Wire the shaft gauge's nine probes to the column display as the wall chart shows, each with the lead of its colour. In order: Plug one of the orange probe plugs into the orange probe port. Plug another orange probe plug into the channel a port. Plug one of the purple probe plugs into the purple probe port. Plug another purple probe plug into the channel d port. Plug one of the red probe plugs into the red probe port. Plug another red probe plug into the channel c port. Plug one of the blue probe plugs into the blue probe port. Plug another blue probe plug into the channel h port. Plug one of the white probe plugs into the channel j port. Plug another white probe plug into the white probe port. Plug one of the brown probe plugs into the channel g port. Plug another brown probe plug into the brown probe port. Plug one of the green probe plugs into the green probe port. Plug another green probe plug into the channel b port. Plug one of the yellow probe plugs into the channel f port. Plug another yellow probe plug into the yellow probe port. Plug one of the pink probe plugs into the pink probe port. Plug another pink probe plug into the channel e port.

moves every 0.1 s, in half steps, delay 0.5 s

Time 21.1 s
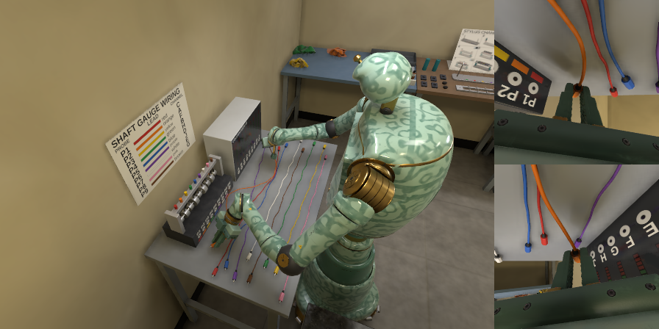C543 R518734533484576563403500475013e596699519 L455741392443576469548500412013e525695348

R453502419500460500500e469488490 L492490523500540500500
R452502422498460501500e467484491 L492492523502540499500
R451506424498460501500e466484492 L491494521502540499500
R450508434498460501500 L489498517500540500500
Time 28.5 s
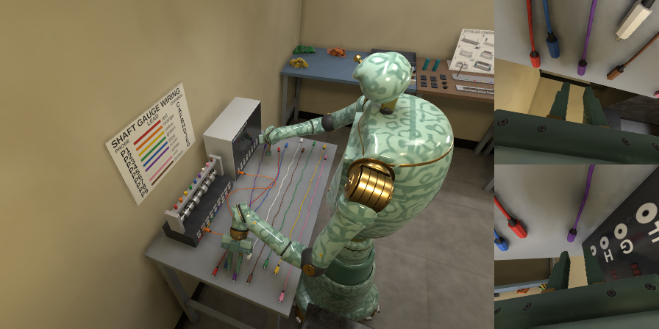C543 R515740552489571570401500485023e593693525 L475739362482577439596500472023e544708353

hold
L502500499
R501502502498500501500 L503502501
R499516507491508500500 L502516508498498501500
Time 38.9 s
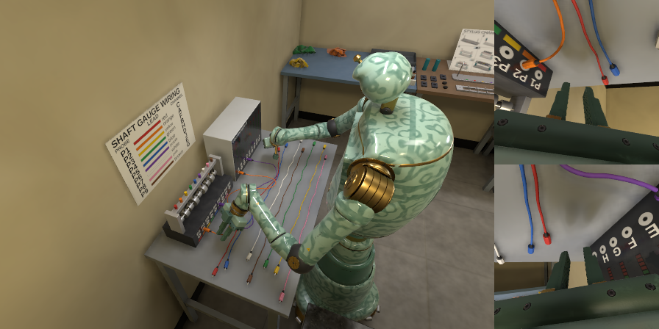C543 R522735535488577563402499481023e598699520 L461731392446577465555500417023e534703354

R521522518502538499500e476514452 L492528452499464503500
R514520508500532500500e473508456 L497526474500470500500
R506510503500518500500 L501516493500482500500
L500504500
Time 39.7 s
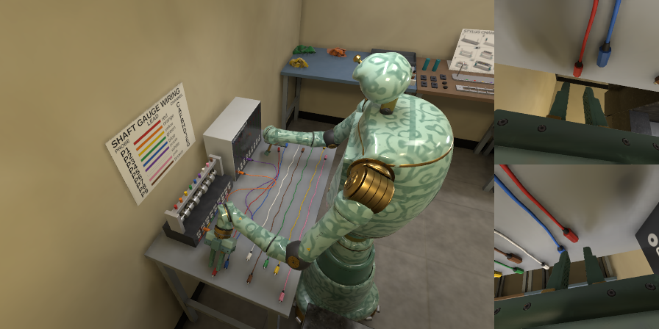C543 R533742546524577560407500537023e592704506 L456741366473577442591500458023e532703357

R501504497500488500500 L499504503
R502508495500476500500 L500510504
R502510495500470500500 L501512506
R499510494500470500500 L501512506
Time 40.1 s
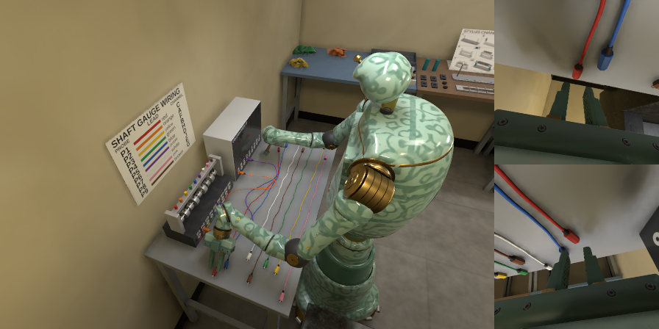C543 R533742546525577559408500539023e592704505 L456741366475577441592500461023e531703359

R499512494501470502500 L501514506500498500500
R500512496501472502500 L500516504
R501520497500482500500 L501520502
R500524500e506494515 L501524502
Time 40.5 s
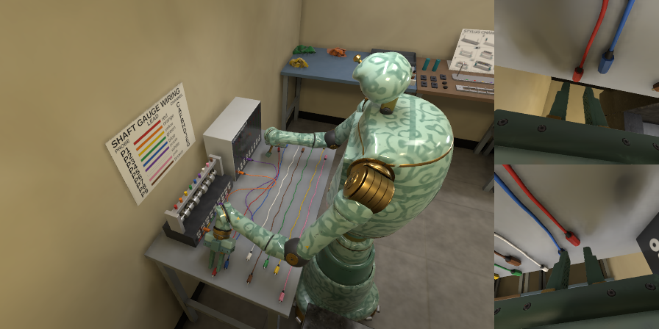C543 R533743545519577561404500529023e595705507 L456743367475577441592500461023e531702359

R500522500 L500522500
R500514500500500500500 L500514500
hold
R499504498 L500508500
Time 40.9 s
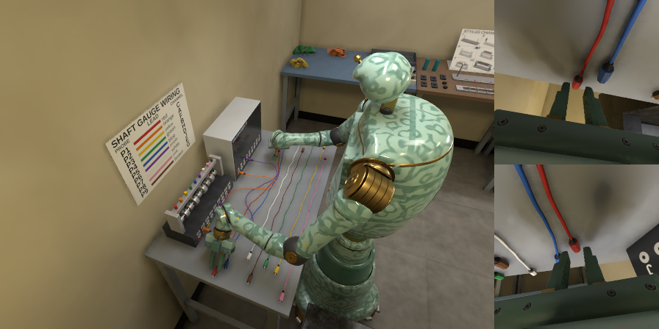C543 R533746544506576564400500509023e602705512 L456746368476577440592499462023e531702360

hold
R499504498498500501477 L500508500502500499478
hold
hold
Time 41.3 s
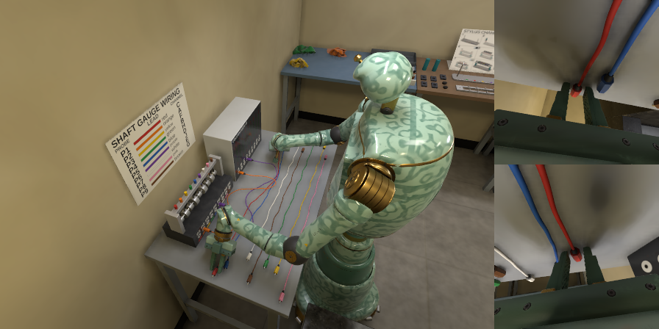C543 R533750544505576564400500508022e603705514 L456749368475576440592500462023e530702360

hold
hold
R498504501500500500500
hold
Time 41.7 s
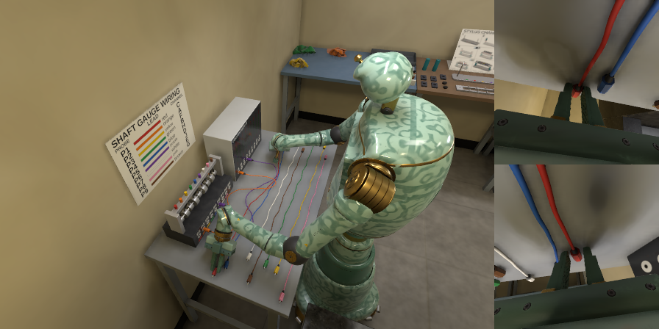C543 R534750544505576564400500508012e603705514 L456749368475576441592501462013e530702361

hold
R497494499498494501500 L502502499501506497500
R494482497498488501500 L502494499501514497500
R491466491501480502500 L500484504499526498500
R490458485503474501500 L499474507500534500500
R482456476502470499500 L499470514500540500500e507494450
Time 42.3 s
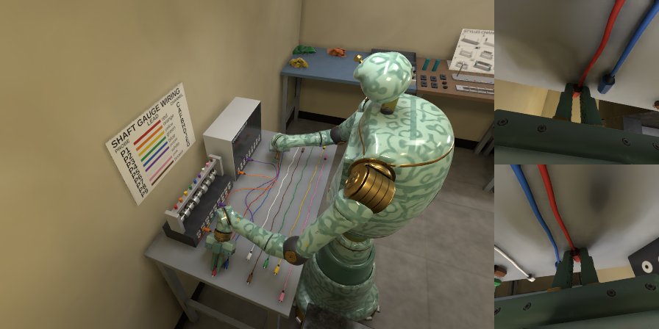C543 R534750544506576564400501508013e603705514 L456749368475576441592501462013e530702360

R475460468500468500500 L496472518500540500500e502488451
R468466463500468500500 L495474524500538500500
R466474459500470500500e493490513 L495476528502538499500
R465478458500470500500 L496478530502540499500
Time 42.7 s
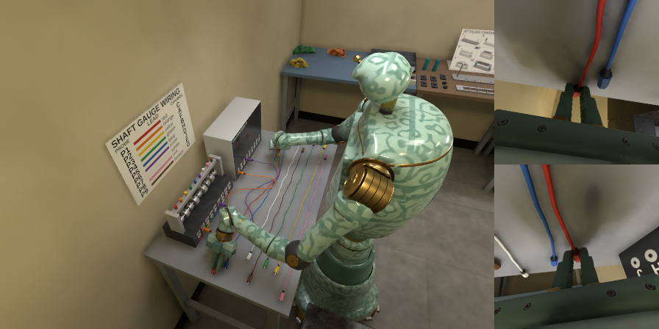C543 R532746542498577564400500497013e605704515 L456747369468576444586500450013e532703357

R465480458500468500500 L494482531500540500500
R464484456500468500500 L494484531500540500500
R461488455499468503500 L493484533500538500500
R461492455498468501500 L493486533502538499500
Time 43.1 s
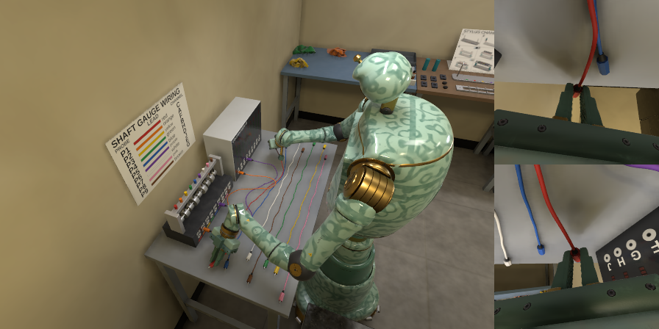C543 R527738536484576562403500474013e606703518 L455741373453576455569500428013e533701347

R461492455500470500500e481486511 L494488535502540499500
R459494454500468500500 L492490534502540499500
R460498456500468500500 L492492534500540500500
R458500457498468501500 L493494536500540500500e485474477
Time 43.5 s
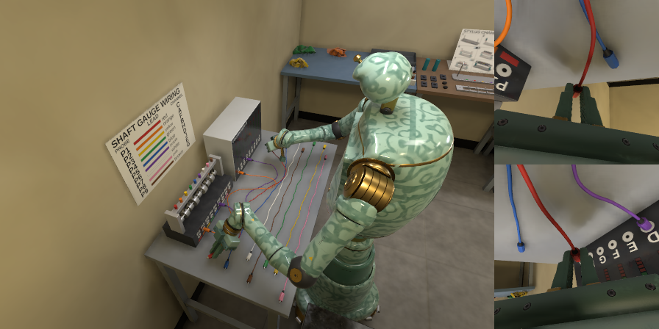C543 R519734526470576557412501453013e604701520 L454737380443576470545499411013e532698340

R456502458499468503500 L493494536502540499500
R455504461499468503500 L490498535502540499500
R456508465500468500500 L486500533502540499500
R458512473500468500500 L486504528503540501500
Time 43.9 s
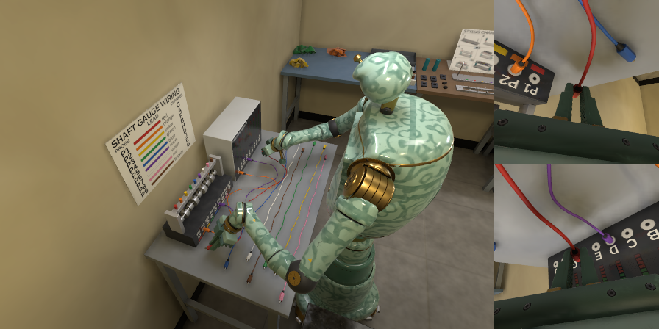C543 R511733517458576549424501435013e599699521 L453735387437577488519500402013e530694335

R461514483498470501500 L488506523503538501500
R472512490498474501500 L490506515500532500500
R480510497500478500500e494482517 L491506509500526500500
hold
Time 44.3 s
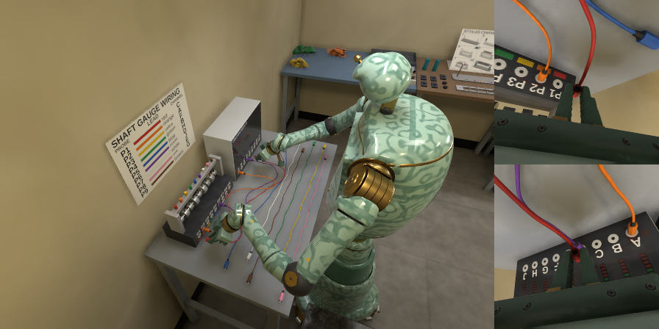C543 R502734509448576539441500419013e595697522 L451734395436577506490499401013e527689331

hold
L502498499500500500500
hold
R501502502 L500502500
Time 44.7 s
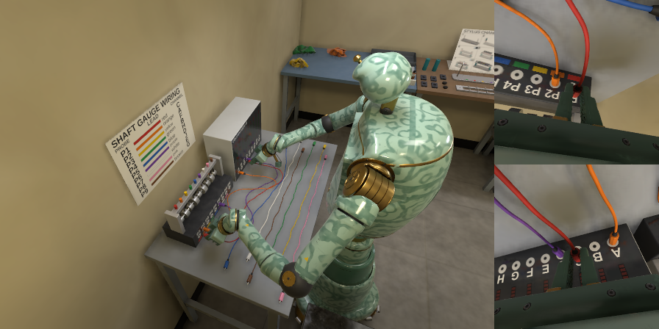C543 R494738506441577526460500408013e591692524 L448736399440576524463500407013e525684329

R499518507 L495518503
R500534512 L491534505
R498530508 L490530506
R494516506 L490514503
R489504504 L487502505
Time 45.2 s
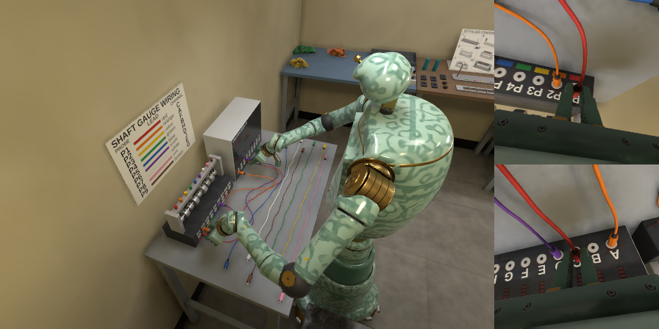C543 R494738506441577525461500408013e591692525 L448736399440576525461500408013e525684328

R483500507 L483500507
R476498511 L476500511
R473500513 L473500513
R477498508 L475500512
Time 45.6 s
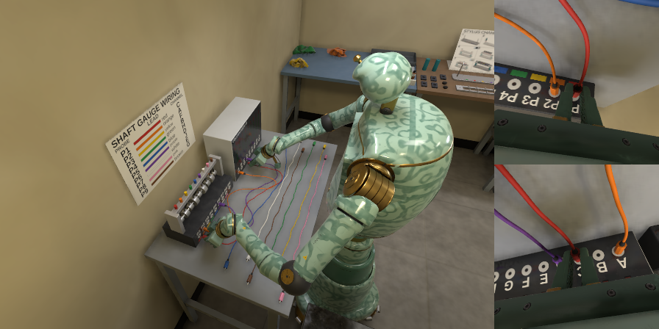C543 R493743508441577525461500408013e591693524 L446741400440576525461500408013e525686331

R482498508
R487498505499498503500
hold
hold
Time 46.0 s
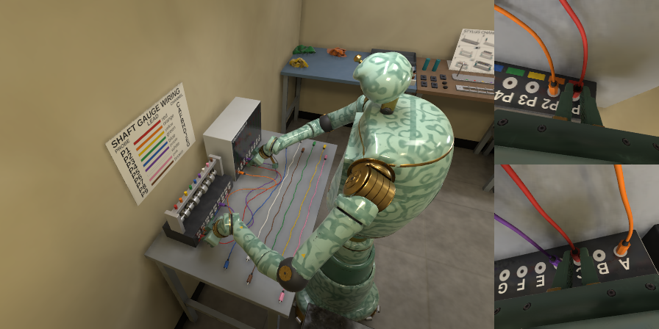C543 R490744509441577525461500408013e588692523 L442741401441577525462500408013e522687335

R485498506
R482500508
hold
R482500508
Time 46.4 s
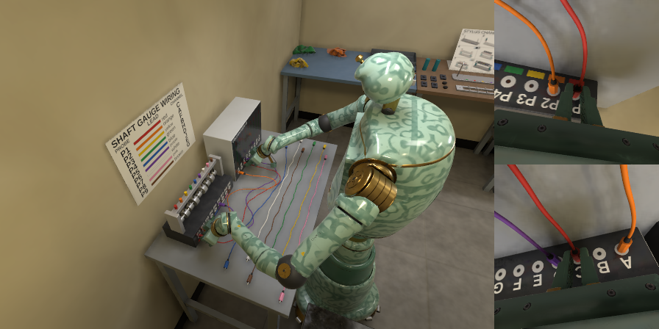C543 R489744510442577525461500408013e587691523 L442741402441577524461500408013e522686336

hold
hold
R493500504 L493500504
R502500499 L503498501
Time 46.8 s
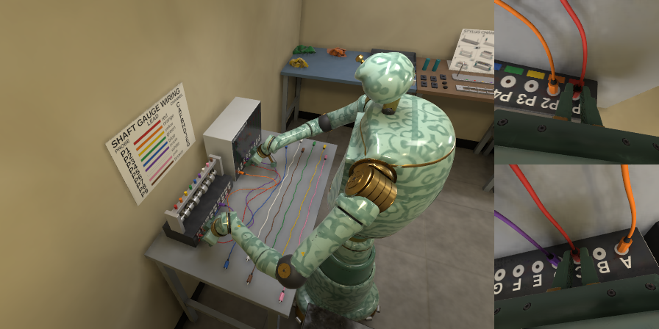C543 R489744510442578524462500408013e587691523 L442741402441577524461500408013e522686336

R505498497 L506498499
hold
hold
R503498498501500502514 L504498500500502500514
R503498498501500502510 L504498500500502500510
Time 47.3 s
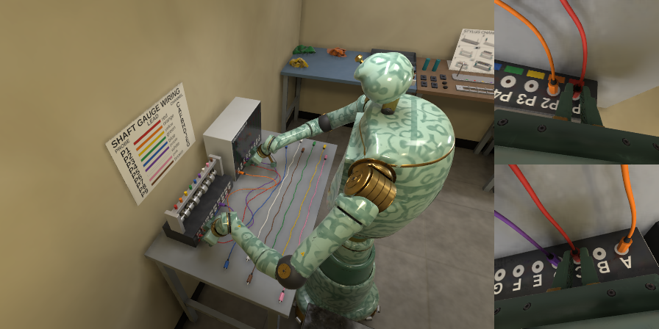C543 R489744510441577524462500408013e588692523 L442741402441577524462500408013e523687335

R504498500500500500500
hold
R502498499 L502498499
R507484496e503494510 L507484496
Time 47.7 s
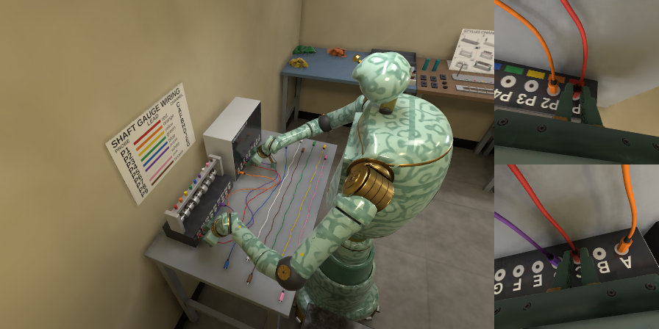C543 R489744510441577525462500408013e588692523 L442741402440576525462500408013e523687334

R518468495500504500500e508494514 L514468492500496500500
R529460498500516500500e511502503 L519466489500484500500
R539464504500532500500e512514489 L520476487500470500500
R547470515500540500500e515520485 L518484483500462500500
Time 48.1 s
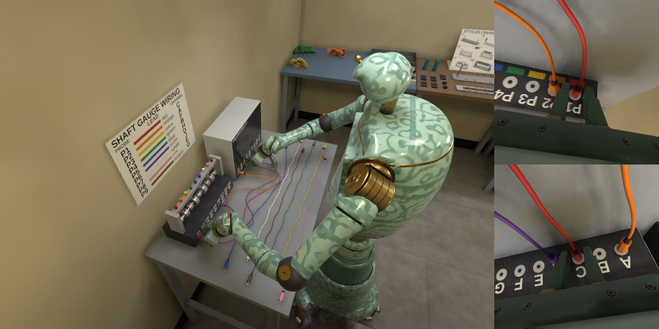C543 R489744509441576525462500408023e589692523 L442741401440576525461500408023e523686334

R553476525499542498500e519522489 L520488478500458500500
R558480534499542498500 L523490476500458500500e509518511
R558486539500542500500 L525494475498460501500
R557492544502542499500 L524496473498460501500
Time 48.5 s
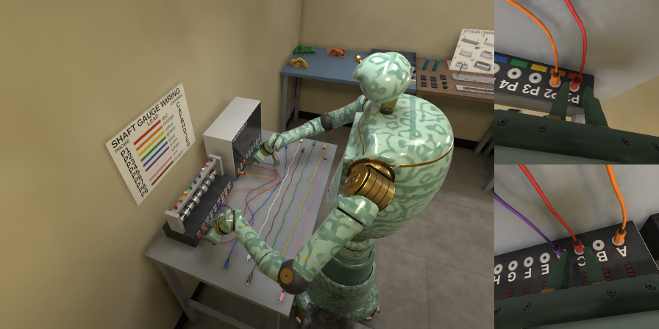C543 R494737509442576529455500411023e590692525 L446736400439576521468500405023e524685331

R556494547502542499500 L524498473500460500500
R556496547501542497500 L521500472499460498500
R556500547499542498500e518518483 L521502472499458498500
R553504546500544500500e515516482 L523504471498458501500
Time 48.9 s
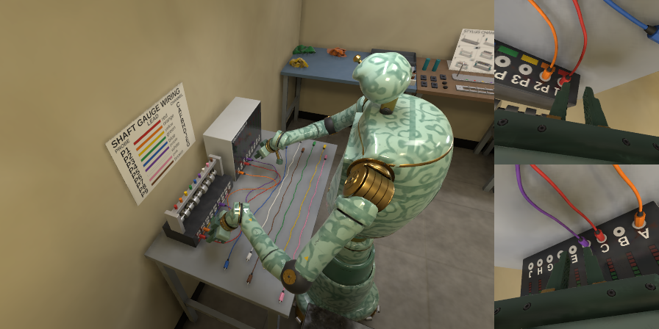C543 R504732514453577544431499427023e594696523 L450734395436576503496501400023e526689333

R552504549502544499500 L523504471498460501500
R554508548501542497500 L523506471498460501500
R554510548501542497500 L523506471500460500500
R552512549500542500500 L523508471499460498500e518524536
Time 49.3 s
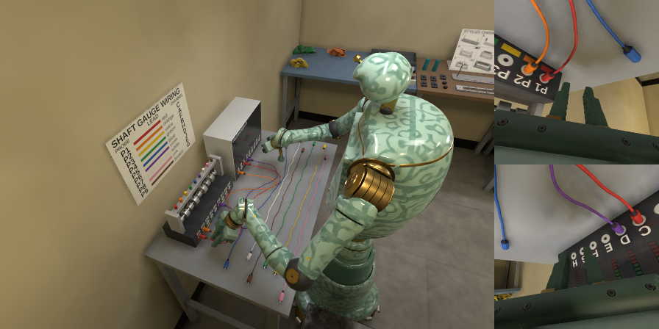C543 R516731523468577555413500450023e599700520 L454733389438577485524500403023e529694337

R552512549500542500500 L523510471497458499500e517522539
R551516547502542499500 L521510472498458501500
R549520546502542499500e502506487 L522512474498460501500
R545526544499540498500e498504492 L521516477499460498500
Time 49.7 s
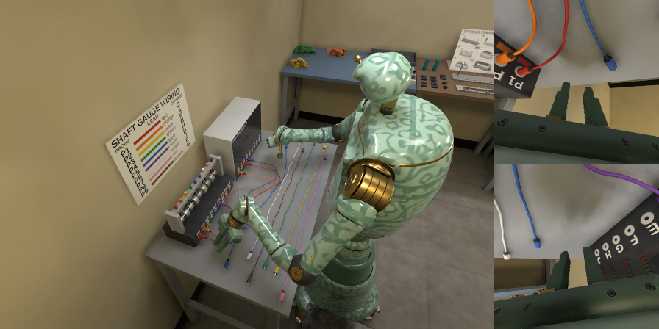C543 R526732533486577562403500478023e603703516 L459735383445577467551500414023e533700343

R540530539499540498500e494504490 L520518478500460500500
R531530526500538500500e483506477 L513516486498464501500
R518526513502532499500e476506470 L509514491498470501500
R508516502500518500500e482504476 L503508496500482500500
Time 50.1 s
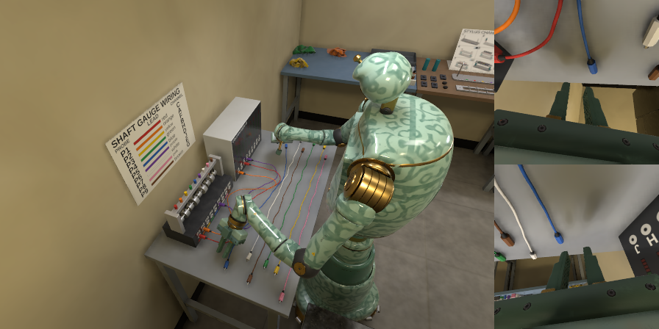C543 R536735543504577564400500507023e605706512 L463737378457577453574500433023e537704351

R502506499500506500500e492502490 L502502499500492500500e503502517
hold
hold
hold
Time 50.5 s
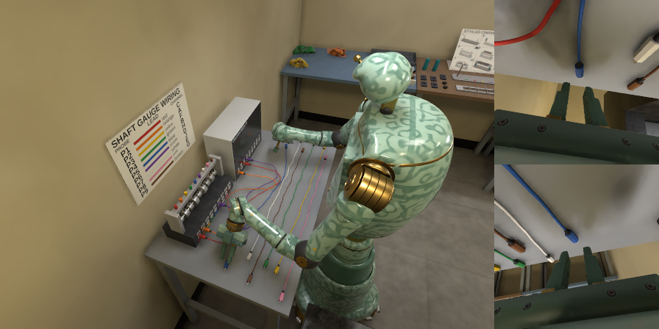C543 R543741550522577560406500535023e604707509 L467740374471577443589500455023e540708359

hold
R501504502500488500500 L499504503500496500500
R502508503500478500500 L501510506500490500500e500500525
R504510503500472500500 L502512508500486500500e501502534
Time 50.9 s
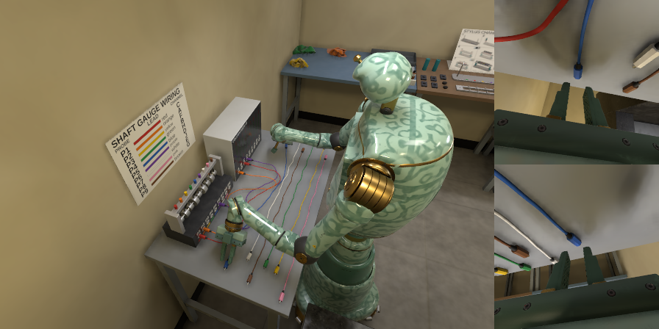C543 R544742550526577559408500540023e601708506 L467741373475577441592500460023e540708364

R503510501501472502500 L504512507500486500500e500500532
R500512500501470502500 L501512506500486500500e498498529
R498512501500472500500 L500514504500486500500e497496527
R501520502500484500500 L501520502e501500518
R501524502500494500500 L500524500e503500505
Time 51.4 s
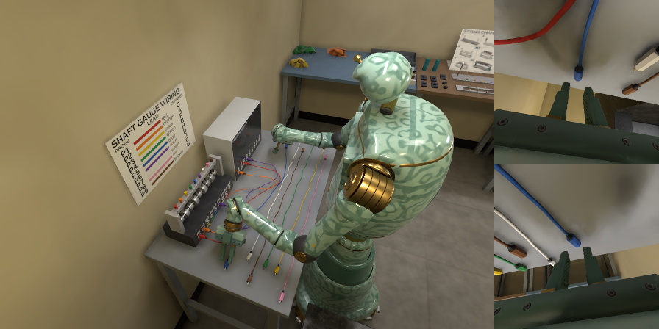C543 R544743551521577561405500533023e604708509 L467742374477577440593500463023e540708366

R500520500 L500522500
R499512498 L500512500
L500504500501500502500
hold
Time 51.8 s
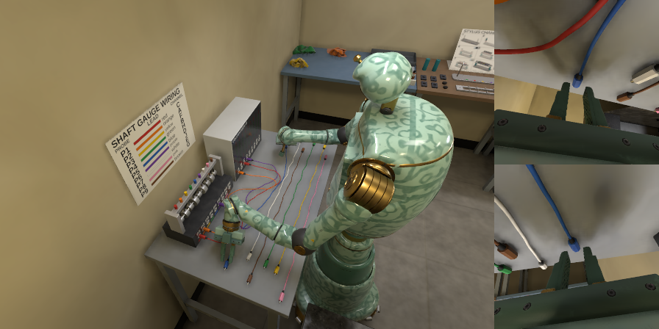C543 R544747551507576564401500511023e613706516 L467745375484577438597499474023e539708373

hold
R502502499498500501477 L500502500500500500477
hold
L502502499
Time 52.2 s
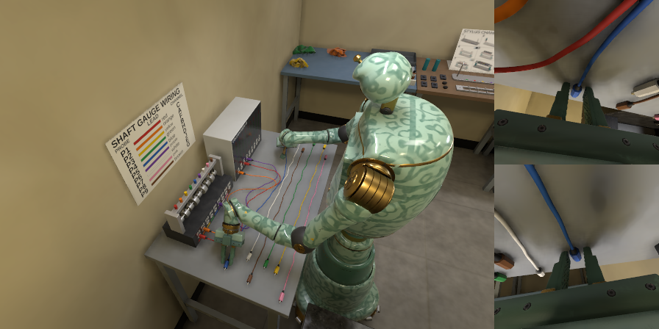C543 R544750551507576564401500510023e613705517 L467749375484577438597499474023e539707373

R498502501
hold
hold
R498496501500496500500 L501494502501506497500
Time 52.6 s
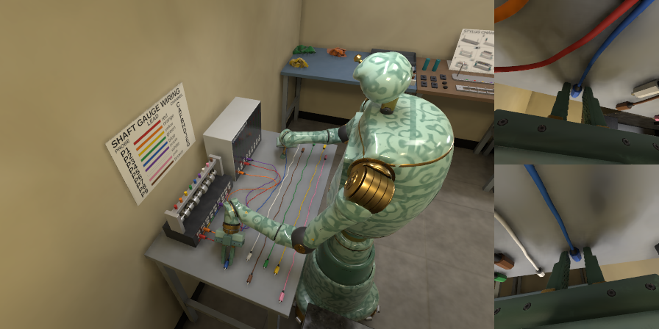C543 R544750551506576564400500510023e614705517 L467749375483576438597500474013e539707373

R496490500500490500500 L502482503501514497500
R496480500501482502500 L500468509500526500500
R492474498501474502500 L500462516500534500500
R487470498500470500500 L499460528500538500500
R483472498500470500500e514478533 L500462537500538500500
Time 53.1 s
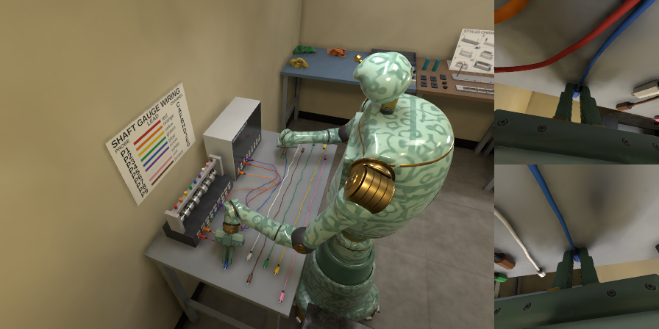C543 R545750551507577564401500510013e614705517 L467749375483576438597501474013e539708373

R478474498500472500500e511476535 L501468543500538500500e501500477
R477476497500472500500 L501472547500538500500
R475478496500470500500 L500478550500538500500
R472480495500470500500 L500482553500540500500
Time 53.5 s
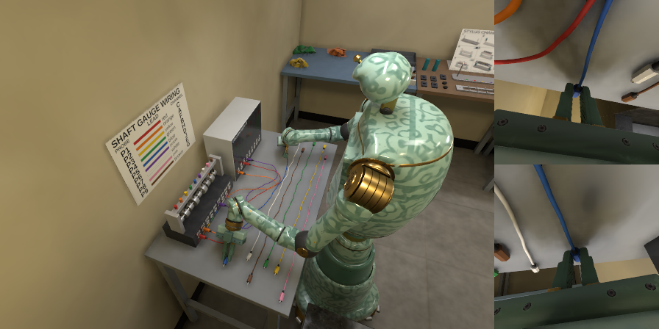C543 R543747551498576564400500498013e617704520 L467743377473577442591500458013e542709369

R470482496500470500500 L500484553500540500500
R469484497501470502500 L500486553502540499500
R469486497501470502500 L501488555502538499500e481488478
R468486495500472500500 L500490557502538499500
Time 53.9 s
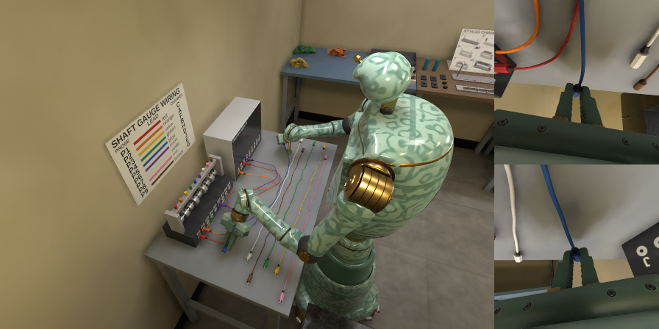C543 R539742550485577563403500477013e619699527 L467736386458576451576500435013e543709365

R468488495500472500500 L499494556502540499500
R469490497500470500500 L497496557502540499500
R469492497501470502500 L498498554500540500500
R469494497498470501500 L497498557500540500500
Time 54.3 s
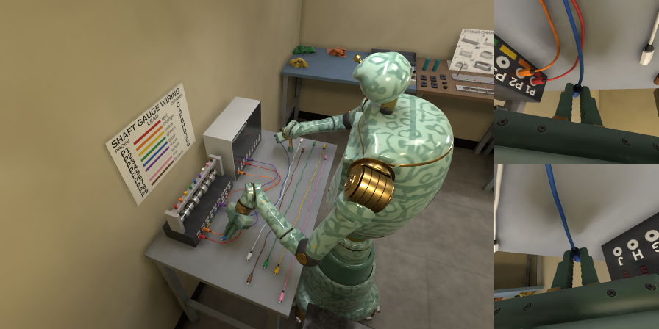C543 R533738549471576558411500454013e620694533 L467733399445576467551500414013e540708360

R469496497498470501500 L497500557502540499500
R468496495500470500500 L494502556502538499500e468478488
R467498498501470502500 L491506553502538499500
R468500500501470502500 L488510552502540499500
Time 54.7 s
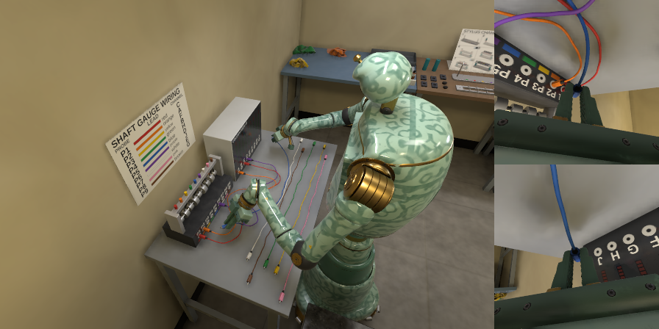C543 R527736549461576551421501439013e619691535 L467732409439577481529500404013e537706358

R473504501500472500500 L485512547503540501500
R478504501500472500500 L485512538503538501500
R484506500500476500500 L486512524502534499500
R489504501500480500500 L489510513500526500500
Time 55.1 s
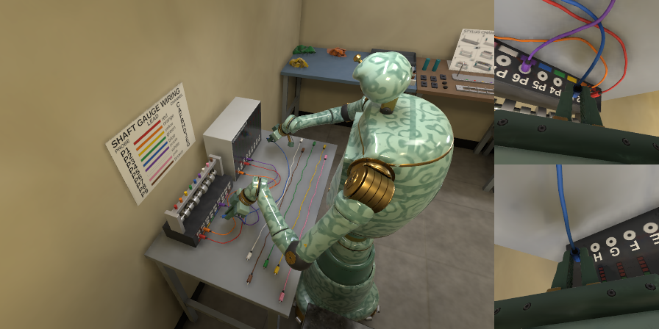C543 R520736548451577542436500424013e618688539 L466732421436577499501499400013e531702356

R496502500 L491504505500514500500
hold
hold
hold
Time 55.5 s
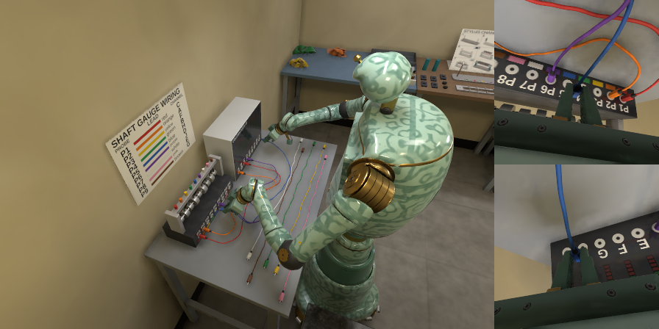C543 R514737548444577531453500412013e616685541 L463734431438576517473500404013e526698354

L502500499
hold
hold
L502500499
